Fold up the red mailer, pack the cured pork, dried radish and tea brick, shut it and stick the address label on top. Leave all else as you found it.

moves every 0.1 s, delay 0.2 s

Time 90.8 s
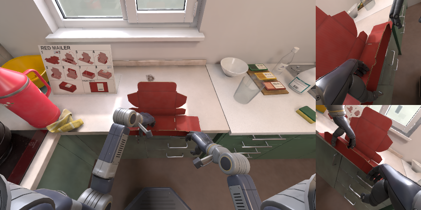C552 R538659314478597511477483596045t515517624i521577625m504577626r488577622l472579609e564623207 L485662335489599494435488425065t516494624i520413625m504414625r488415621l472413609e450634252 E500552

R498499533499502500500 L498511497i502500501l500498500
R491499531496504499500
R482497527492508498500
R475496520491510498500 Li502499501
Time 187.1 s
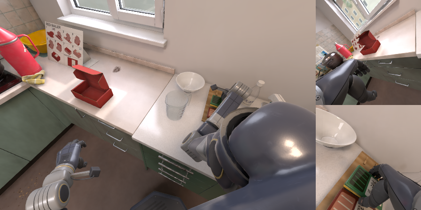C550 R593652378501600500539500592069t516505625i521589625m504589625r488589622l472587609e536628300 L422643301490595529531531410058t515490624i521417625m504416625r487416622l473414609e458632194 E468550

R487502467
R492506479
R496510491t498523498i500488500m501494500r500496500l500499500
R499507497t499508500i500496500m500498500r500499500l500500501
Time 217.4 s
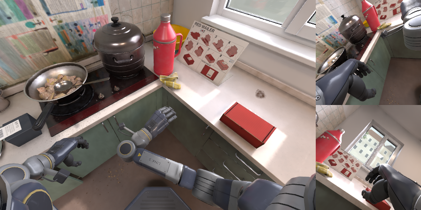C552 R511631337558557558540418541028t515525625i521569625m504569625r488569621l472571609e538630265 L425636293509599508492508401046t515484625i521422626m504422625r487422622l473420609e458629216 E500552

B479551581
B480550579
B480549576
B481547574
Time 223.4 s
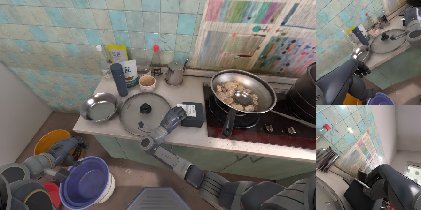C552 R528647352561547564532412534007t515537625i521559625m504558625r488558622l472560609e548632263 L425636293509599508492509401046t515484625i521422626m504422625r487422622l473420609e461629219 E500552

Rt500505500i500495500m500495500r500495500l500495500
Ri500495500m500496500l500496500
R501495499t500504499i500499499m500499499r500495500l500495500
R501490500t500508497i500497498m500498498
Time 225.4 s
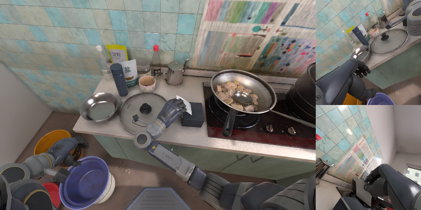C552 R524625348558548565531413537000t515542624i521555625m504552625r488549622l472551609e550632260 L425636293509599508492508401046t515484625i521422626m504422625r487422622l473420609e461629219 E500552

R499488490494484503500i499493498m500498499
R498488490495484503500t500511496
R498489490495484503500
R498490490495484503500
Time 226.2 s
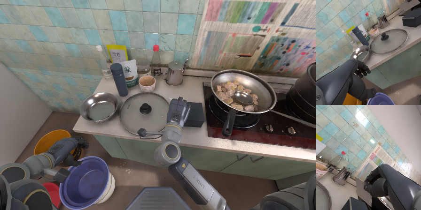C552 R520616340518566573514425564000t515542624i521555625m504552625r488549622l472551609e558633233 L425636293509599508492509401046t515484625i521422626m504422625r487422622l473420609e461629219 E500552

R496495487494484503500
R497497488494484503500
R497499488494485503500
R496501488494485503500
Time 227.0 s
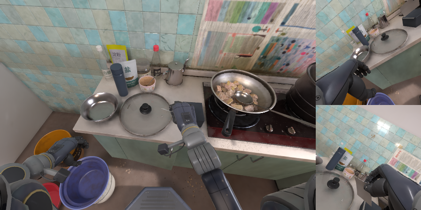C552 R515616330479578559485438577000t515542624i521555625m504552625r488549622l472551609e561629218 L425635293509599508492509401046t515484625i521422626m504422625r487422622l473420609e461629219 E500552

R496507491494484503500
R497503494497490502500
hold
hold
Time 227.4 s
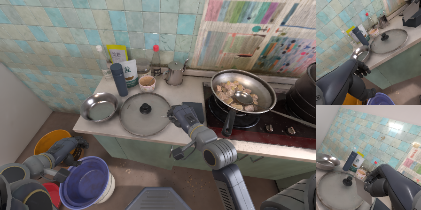C552 R513618326465580548472442577000t515542624i521555625m504552625r488549622l472551609e563629218 L425635293509599508492509401046t515484625i521422626m504422625r487422622l473420609e460629219 E500552

hold
R500500499
B497499499
B490498497
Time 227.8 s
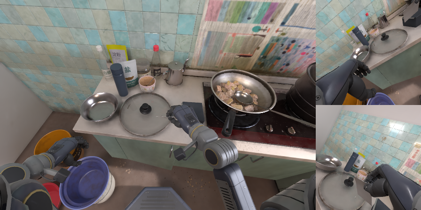C552 R513618326464580547472442577000t515542624i521555625m504552625r488549622l472551609e563629218 L425635293509599508492509401046t515484625i521422626m504422625r487422622l473420609e461629219 E500552

B479496493
B467494489
B457492486
B449491483
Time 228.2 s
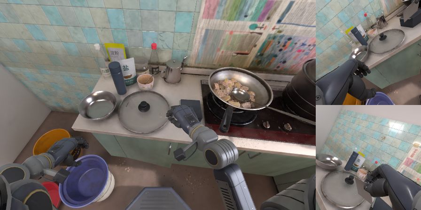C552 R513618325464581547472443577000t515542624i521555625m504552625r488549622l472551609e563628216 L425636292509599507492508401046t515484625i521422626m504422625r487422622l473420609e461629217 E500552

B443490481
B439489480
B437489480
B438489479
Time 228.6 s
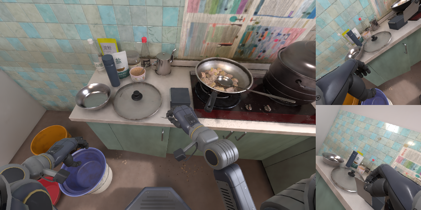C552 R513618326464580547472442577000t515542624i521555625m504552625r488549622l472551609e563629218 L425635293509599508492508401046t515484625i521422626m504422625r487422622l473420609e461629219 E500552

R500500499 B441490480
B445490482
B451491484
B460493487
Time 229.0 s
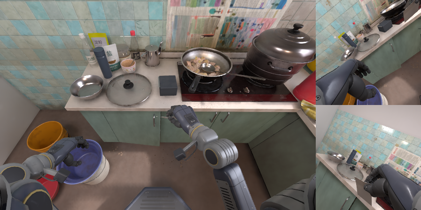C552 R513618326464580548472442577000t515542624i521555625m504552625r488549622l472551609e563629219 L425635294509599508492509401046t515484625i521422626m504422625r487422622l473420609e460629220 E500552

B470495490
B481496493
Rt500510497i499492497m500499500r500498499 B492498497
B500498496
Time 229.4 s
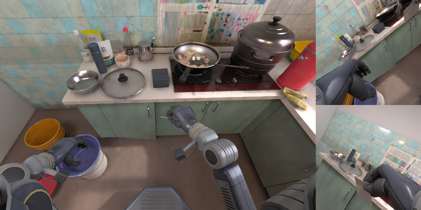C552 R513618327464580548472442576000t515542624i521555625m504552625r488549622l472551609e563629220 L425635294509599508492509401046t515484625i521422626m504422625r487422622l473420609e460629221 E500552

B505496490
B508492482
B511488474
B514484466
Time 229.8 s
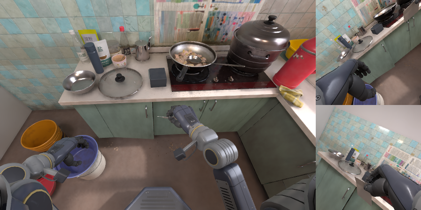C552 R513618326464581547472442577000t515542625i520554625m504553626r487549621l472551609e564629218 L425636294509599508492509401046t515484625i521422626m504422625r487422622l473420609e461629219 E500552

B517481459
B520478453
B523476446
B525473440
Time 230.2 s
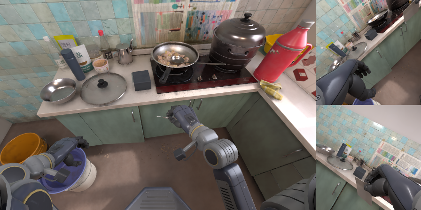C552 R513618326464580547472442577000t515542625i520554625m504553626r487549621l472551609e563629218 L425636294509599508492509401046t515484625i521422626m504422625r487422622l473420609e461629220 E500552

B526470435
B528467431
B529466427
B531464424
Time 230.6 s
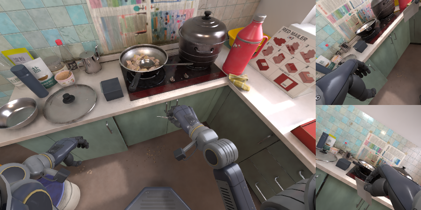C552 R513618326464581547472442577000t515542625i520554625m504553626r487549621l472551609e564629218 L425636293509599508492509401046t515484625i521422626m504422625r487422622l473420609e461629219 E500552

B532463421
B532462420
B532462419
B533462419
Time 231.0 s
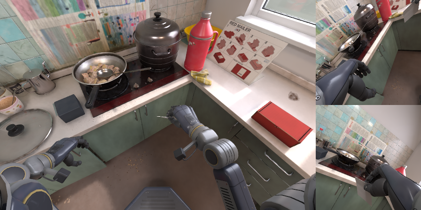C552 R513618326464581547472442577000t515542625i520554625m504553626r487549621l472551609e563629218 L425636293509599508492508401046t515484625i521422626m504422625r487422622l473420609e461629219 E500552

B532462419
B531463421
B531464423
B530466426
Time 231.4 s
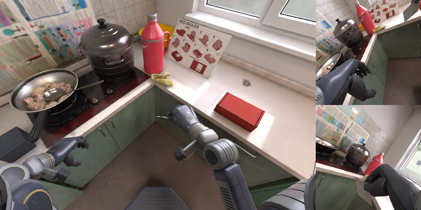C552 R513618326464581547472442577000t515542625i520554625m504553626r487549621l472551609e563629217 L425636293509599508492508401046t515484625i521422626m504422625r487422622l473420609e461629219 E500552

B528467430
B527470435
B525472440
B522475445
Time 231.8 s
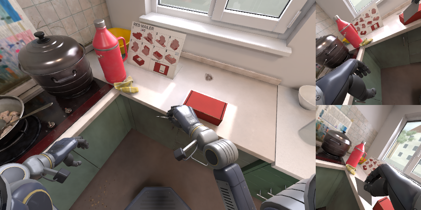C552 R513618326464580547472442577000t515542625i520554625m504553626r487549621l472551609e563629217 L425635293509599508492508401046t515484625i521422626m504422625r487422622l473420609e460629219 E500552

B520478451
B518481458
B515484466
B511488473
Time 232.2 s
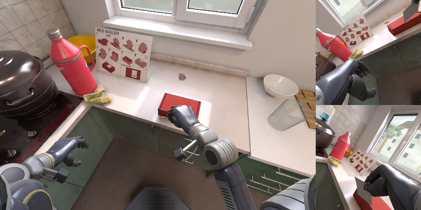C552 R513618326464580547472442577000t515542625i520554625m504553626r487549621l472551609e563628218 L425635293509599508492508401046t515484625i521422626m504422625r487422622l473420609e460629219 E500552

B508491480
B505495488
hold
hold
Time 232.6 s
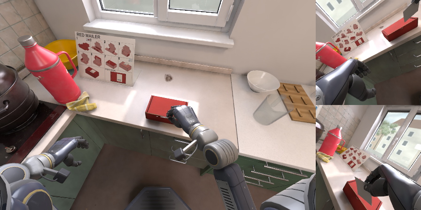C552 R513618326464580547472442577000t515542625i520554625m504553626r487549621l472551609e562628218 L425635293509599508492508401046t515484625i521422626m504422625r487422622l473420609e460629219 E500552

hold
hold
hold
R501500501 L503500502500501500500t500499500i500502500m500501500r500501500l500501500
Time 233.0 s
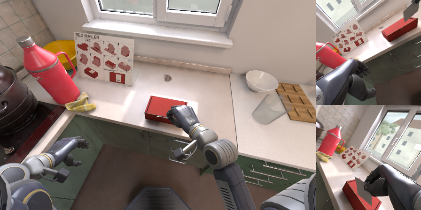C552 R513618326464580547472442577000t515542625i520554625m504553626r487549621l472551609e563629218 L425636294509599508492509401046t515484625i521422626m504422625r487422622l473420609e461629220 E500552

R503502507503499502500 L513501515500508501500t501497500r500502500l500502500
R505503513505498503500 L523502529500515502500t501492499i500504499m500502500r500505500l500505500
R506504517506498504500t499510496 L528502535500518502500t500499500i500501500m500501500
R506504518507499504500 L529502535500518502500t500496500i500503500m500502500r500505500l499505500
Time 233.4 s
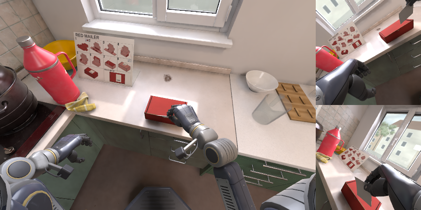C552 R514619329462578550472439574000t515542625i520554625m504553626r487549621l472551609e563629219 L430636300509599507480508402041t515480624i521425625m504423625r487425622l473423609e457631223 E500552

R506504517507499504500 L529502535500518502500t500498500m500503500
R506504516507498504500 L529502535500518502500t500496500i500505500m500505500r500503500l500503500
R507504516506498504500 L529502535500518502500i500505500m500505500
R507504517506499504500 L529502534500518502500t499500500i500501500m501500500
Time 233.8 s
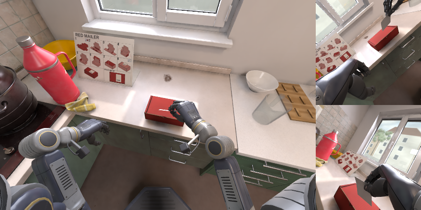C552 R516621337456570556474430567000t515542624i520554625m504552625r487549621l472551609e563630221 L443637316507600503454506412034t515477624i521428625m504427625r487430622l472428609e450634238 E500552

R506504517507499504500 L529502534500518502500t500495499i500503499m500501500
R506504516507498504500 L529502534500518502500t500499500i500501500m500502500
R506504516506498504500 L529501534501518502500t500497500i500502500m500502500
R505504516506499504500 L529501534501518501500t500494499i500504500m500502500
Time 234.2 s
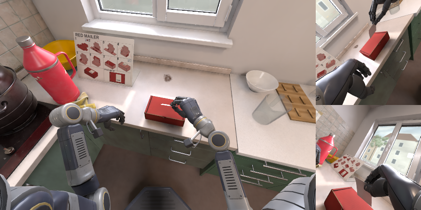C552 R519622345450561561477423559000t515542624i520554625m504552625r487549621l472551609e560631226 L456639332504600501431503428028t515473624i521432625m504429625r487430622l473428609e449633256 E500552

R506504517507499504500 L528502534500518501500t500501500i500499500
R506504517507498504500 L528502534500518502500i500498500
R506504517506498504500 L529502534501518502500
R505504515506499504500 L529502534501518502500
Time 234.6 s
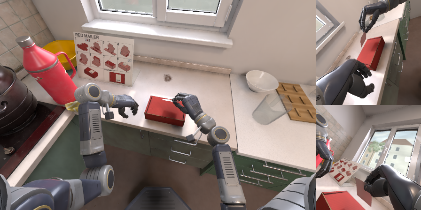C552 R521624354445552565481416551000t515542624i520554625m504552625r487549621l472551609e556633233 L468640347501600499413501450026t515473624i521432625m504431625r487431622l473428609e450628273 E500552

R504506509 L529501534500518501500
R501510502 L529501534500517501500t500501500
R500512499501500500500 L528502533501517502500
R500512498 L527502531501517502500
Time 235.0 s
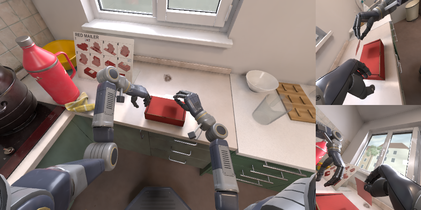C552 R522627358443546567484413546000t515542624i520554625m504552625r487549621l472551609e553634237 L481641363498600498403498476028t515474624i521431625m504431625r487431622l473428609e452617290 E500552

R500513498 L521501520501510500500
R499515497 L514501506501503499500
R498515493 L511501499
R497514490 L511500498
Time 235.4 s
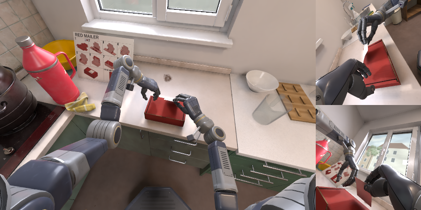C552 R522633358442546568484412545000t515542624i520554625m504552625r487549621l472551609e553634236 L491642372496600499400496493029t515475624i521431625m504431625r487431622l473428609e455606301 E500552

R497514490 L511501499
R498515491 L511502499
R498515493 L511501499
R498515495 L513500499
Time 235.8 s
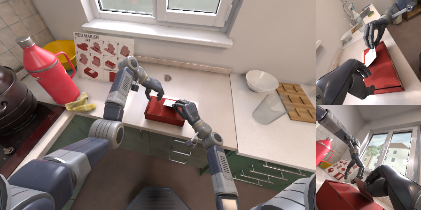C552 R521640354442546568484412545000t515542624i520554625m504552625r487549621l472551609e555633233 L496643372497600499400497492029t515475624i521431625m504431625r487431622l473428609e458606301 E500552

R499509496 L526500494
L539501489
R500500499 L538505489
L529509492
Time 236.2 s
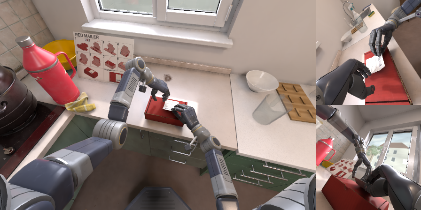C552 R521644353442546568484412545000t515542624i520554625m504552625r487549621l472551609e556633232 L507643370497600499400497492029t515475624i521431625m504431625r487431622l473428609e463606300 E500552

L520512494
Rt499508497i500494497r500499500 L513514495
R499498500t500503499i500498499 L506510497
R499496500t501500500i500501500m500501500r500501500l500501500
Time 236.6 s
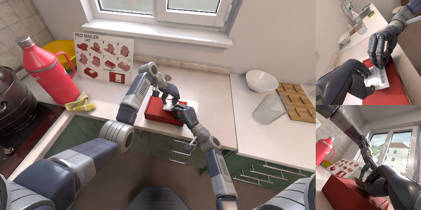C552 R521645353443546568484412546000t514541624i520554625m504552625r487549622l472551609e555633233 L517647368497600500400497492029t514477624i521433625m504433625r487431622l473428609e466606299 E500552

R499496501t501499500i500503501m500503500r500502500l500502500 L500510497t501495500i500499501m500499501
R499496501t501501499i500501500m500501500r500501500l500501500 Lt502491499i500501500m500500501
R499496501t501501499i500502500m500502500r500502500l500502500 Lt502486497i500503499m500501500
R499496501t502500499i500503500m500503500r500503500l500503500
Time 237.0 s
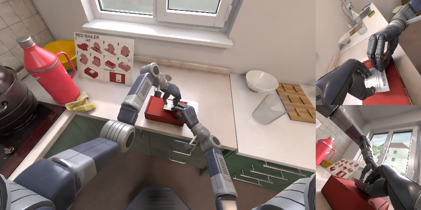C552 R521644354442546568484412545002t513537625i520556625m504554625r487550622l473552609e555633234 L518647369497600500400497492029t514478625i521435625m504434624r487431622l473428609e467606300 E500552

R499496501t502491499i500510500m500511500r500514500l500514500 Lt502492499i500501500m500499500
R499497500t502489499i500508500 Lt501501501i500499501m500497501
R498498496t501490499m500506500 Lt501504502i500497502
R498499492t501494499i501501500l500504500
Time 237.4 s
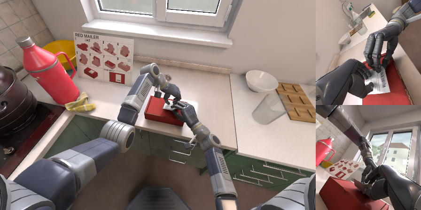C552 R520642354442546568484412545018t515530624i520563625m504563625r487562622l473563609e555633234 L518648369498600500400498492015t515467622i521437624m504436623r487431622l473428609e467606299 E500552

R498500489t502498500 Lt500505501i500496501m500497501
R498499487 Lt500506501
R497498486t505503500
R498500487t501503500
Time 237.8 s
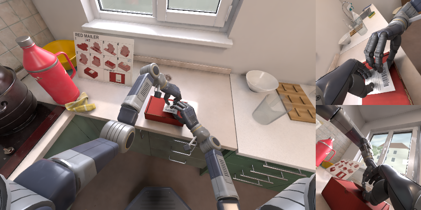C552 R519642351442545568484412545025t515525624i521565625m504564625r487564622l473567609e557633230 L519648368498600500400498492019t515470623i521437624m504435623r487431622l473428609e467606299 E500552

R496501485t499504501r501501500 Lt500503501m500497502
R494501480 Li500496502
R494500475e513492479
R494500474
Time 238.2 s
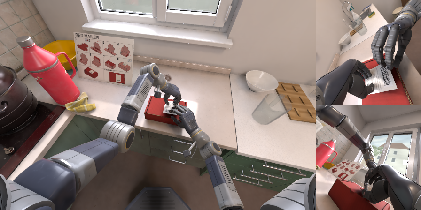C552 R518642344442546568484412545021t515528625i521564625m504564625r488565622l473567609e560631224 L518648368498600500400498492020t515471624i521437624m504435624r487431622l473428609e467606299 E500552

R495500483
hold
Lt500502500
hold
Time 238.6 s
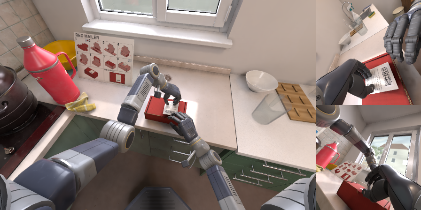C552 R516642336443546568484412545020t515529625i521564625m504564625r488565622l473567609e563628218 L518648369498600500400498492021t515472624i521437624m504435624r487431622l473428609e467606300 E500552

hold
hold
R501494494t500497500i500503500m500503500r500502500l500502500 L500497497
R503489488t500496500i500504500m500504500r500504500l500504500 L503488497
R504487485t500495500i500505500m500505500r500505500l500505500 L505488502t500502500i500497500
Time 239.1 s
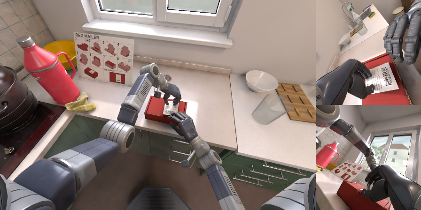C552 R516642336442546568484412545021t515529625i521565625m504565625r488565622l473567609e564628217 L518647368498600500400498492023t515473624i521436625m504434624r487431622l473428609e467606299 E500552

R504487484 L503495507m500499500
R503487484t500496500i500504500m500504500r500504500l500504500 L501507505
R503488487 L499513502
R501493492 L499502499
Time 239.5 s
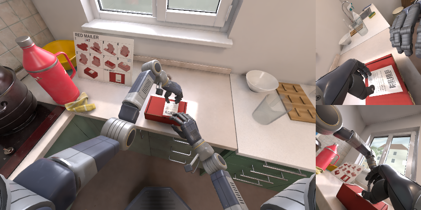C552 R518636330443546568484412545031t515524625i521570625m504570625r488571622l473573609e566624209 L520645370497600500400497492028t515475624i521432625m504432625r487431622l473428609e468603301 E500552

R500498497 L497489496
L495489483
L491496466
L489500458
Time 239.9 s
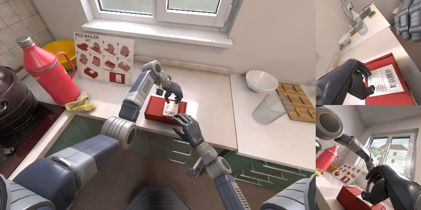C552 R519634327442546568484412545036t515522625i521572625m504572625r488573622l473575609e567623207 L520644369497600500400497492029t515475624i521432625m504431625r487431622l473428609e467606299 E500552

L489502460
L493509475
L498515492
L500511500
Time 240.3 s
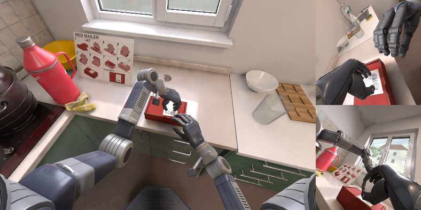C552 R519634327442546568484412545036t515521625i521572625m504572625r488573622l473575609e567623208 L516645353497600500400497492029t515475624i521432625m504431625r487431622l473428609e463618287 E500552

hold
L498503499500500501500
hold
L498501499i500499501m499498501
L499490499
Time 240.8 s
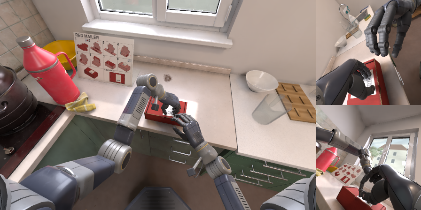C552 R519634327442546568484412545036t515521625i521572625m504572625r488573622l473575609e567623208 L516648352497600500400497493028t515475624i521432625m504432625r487431622l473428609e463619287 E500552

L495479499500499500500t500502500i500496500m499495501r500498500l500498500
L477477498500492500500i500497500m500497500
L457482496500485499500t500504501i500496500m501496500r500496500l500496500
L449486495500483499500t501504501
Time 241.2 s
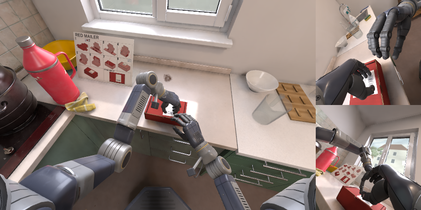C552 R519634327442546568484412545036t515521625i521572625m504572625r488573622l473575609e567623207 L514642352497600500401497490032t515476624i521429626m503429626r487429622l473427609e462619286 E500552

L448487495500482499500t501504501i500497500m500497500r500496500l500496500
L448487496500482499500t500504500i500496500m500497500r500496500l500496500e490510486
L448487496500482499500i500498500
L449487495500482500500t500505500i500496500m500496500r500496500l500496500
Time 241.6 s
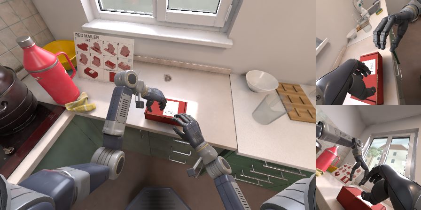C552 R519634327442546568484412545036t515521625i521572625m504572625r488573622l473575609e567623208 L492636350499600500407499464040t515481625i521426626m504425626r487425622l473423609e456624279 E500552

L452488495500483500500t500503500
L471492497500490500500
L490497499
hold
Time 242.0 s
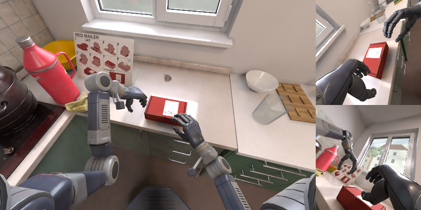C552 R519634327442546568484412545036t515521625i521572625m504572625r488573622l473575609e567623208 L471631348500600500419500441049t515485625i521421626m504421626r487421622l473419609e452626276 E500552

hold
R506495496498501499500t500497500i500503500m500503500r500503500l500503500 L496497496500498500500t500503500i500497500m500497500r500497500l500497500
R512490493497502498500 L491495493501495499500
R514489491497502497500t500495500i500505500m500505500r500505500l500505500e514490490 L490494492501494499500t500505500i500495500m500495500r500495500l500497500
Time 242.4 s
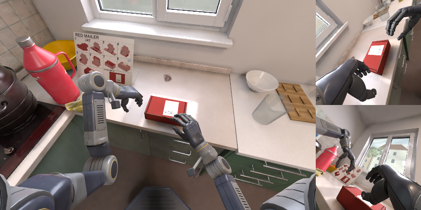C552 R519634327443546568484413546036t515521625i521573625m504572625r488573622l473575609e568622207 L470630348500600500419500441050t515485625i521421626m504421626r487420622l473418609e452626276 E500552

R514489492497502498500t500497500i500502500m500503500r500502500l500503500 L490494493500494499500i500497500m500497500r500497500l500497500
R513490493496501498500t500495500i500505500m500505500r500505500l500505500 L490494493500495500500t500505500i500495500m500495500r500495500l500495500
R513490493496502498500t500497500i500503500m500503500r500503500l500502500 L490495493501495500500t500504500
R514489492497502498500t500494500i500505500m500505500r500505500l500505500 L490494494501494499500t500506500i500495500m500495500r500495500
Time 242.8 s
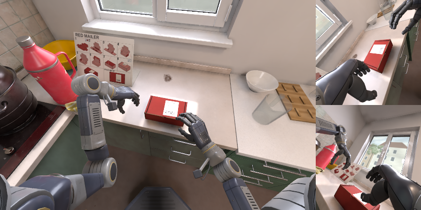C552 R526629324446552567482416551045t515517625i521577625m504578625r488578622l473580609e574618203 L465628346501600501425501434060t515490625i521416626m504416626r487415622l473413609e451627274 E500552

R514489492497502497500t500497500m500503500r500503500l500502500 L489494493501494499500i500496500m500496500r500496500l500497499
R513489492497502497500t500494500i500505500m500505500r500505500l500504500 L489494492500494500500t500505500i500495500m500495500r500495500l500495498
R514490493496502498500t500497500 L490494493500495500500t500505500i500495500m500495500r500495500l500495498
R514490493496502498500t500494500i500506500m500505500r500506500l500502500e519484494 L490494493501495499500t500505500i500495500m500495500r500495500l499496498
